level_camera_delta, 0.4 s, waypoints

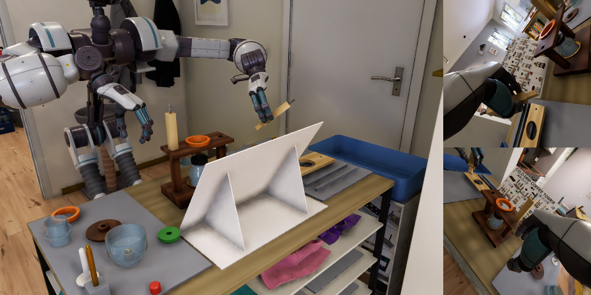R -288 373 1048, 2 100 0, 88 -2 -48, 68, tips 21 14 154, 30 102 155, 6 102 154. L 151 383 1222, 35 87 -34, 20 29 94, 18, tips 21 -40 152, 34 -77 154, 8 -78 154. Base. Camera 588, -1 38 93, 100 3 0

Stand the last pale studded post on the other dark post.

R412535395500476500501t500500500i500500500m500500500 L437466463487527460485t504468487i497518494m499515493 B500500500
